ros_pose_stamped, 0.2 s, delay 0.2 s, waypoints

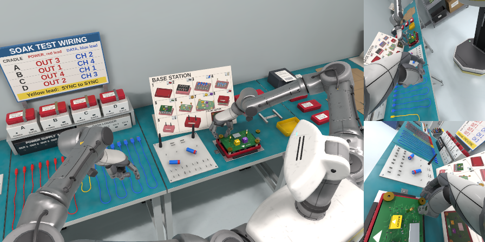R 642 -237 55, -1 -1 -100, 57 82 -1, 26, tips 15 29 135, 25 72 135, 7 72 136, -11 43 71. L 512 321 231, 0 14 -99, -6 99 14, 0, tips 27 -85 102, 31 -119 131, 6 -44 70, -11 -41 63. Base. Camera -113 455 998, 65 -40 -65, -54 -84 -1
right_pose: {position: {x: 0.6423, y: -0.2369, z: 0.0546}, orientation: {x: -0.296, y: -0.955, z: 0.004, w: 0.004}}
right_gripper: {position: 0.0263}
right_thumb: {thumb_x: 0.0151, thumb_y: 0.0295, thumb_z: 0.1346}
right_index: {index_x: 0.0255, index_y: 0.0720, index_z: 0.1354}
right_middle: {middle_x: 0.0071, middle_y: 0.0720, middle_z: 0.1355}
right_ring: {ring_x: -0.0109, ring_y: 0.0431, ring_z: 0.0708}
left_pose: {position: {x: 0.5121, y: 0.3214, z: 0.2309}, orientation: {x: -0.032, y: 0.997, z: 0.072, w: 0.003}}
left_gripper: {position: 0.0000}
left_thumb: {thumb_x: 0.0272, thumb_y: -0.0853, thumb_z: 0.1023}
left_index: {index_x: 0.0312, index_y: -0.1188, index_z: 0.1309}
left_middle: {middle_x: 0.0056, middle_y: -0.0436, middle_z: 0.0703}
left_ring: {ring_x: -0.0106, ring_y: -0.0411, ring_z: 0.0633}
base: {forward: 0.0000, left: 0.0000, turn_left: 0.000}

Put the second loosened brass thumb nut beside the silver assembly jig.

right_pose: {position: {x: 0.6393, y: -0.2350, z: 0.0540}, orientation: {x: -0.514, y: -0.858, z: 0.002, w: 0.001}}
right_gripper: {position: 0.0265}
right_thumb: {thumb_x: 0.0149, thumb_y: 0.0287, thumb_z: 0.1345}
right_index: {index_x: 0.0255, index_y: 0.0728, index_z: 0.1357}
right_ring: {ring_x: -0.0110, ring_y: 0.0436, ring_z: 0.0705}
left_pose: {position: {x: 0.5116, y: 0.3221, z: 0.2308}, orientation: {x: -0.031, y: 0.997, z: 0.070, w: 0.000}}
left_thumb: {thumb_x: 0.0273, thumb_y: -0.0855, thumb_z: 0.1026}
left_index: {index_x: 0.0312, index_y: -0.1190, index_z: 0.1309}
left_middle: {middle_x: 0.0063, middle_y: -0.0433, middle_z: 0.0696}
left_ring: {ring_x: -0.0105, ring_y: -0.0402, ring_z: 0.0641}
